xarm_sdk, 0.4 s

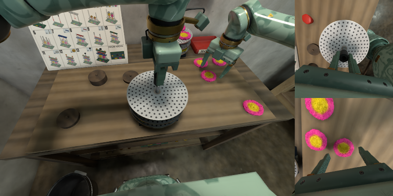R 573 -356 61, 0 0 -100, -86 -51 0, 89. L 436 -70 186, 0 0 -100, -100 -1 0, 26. Base. Head -7 56. Camera 206 -9 430, 55 -7 -83, -12 -99 0
right.set_servo_cartesian([573.1, -356.0, 60.8, 179.9, 0.0, -59.4])
right.set_gripper_position(690)
left.set_servo_cartesian([435.8, -70.0, 186.4, -180.0, 0.1, -89.4])
left.set_gripper_position(199)
base.move(0.0, 0.0, 0.0)
head.move(-6.9, 56.2)

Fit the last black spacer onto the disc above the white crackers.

right.set_servo_cartesian([573.1, -355.7, 60.9, 179.9, 0.0, -59.4])
left.set_servo_cartesian([435.7, -70.0, 178.2, -179.9, 0.0, -89.4])
left.set_gripper_position(2)
base.move(-0.1, 0.0, 0.0)
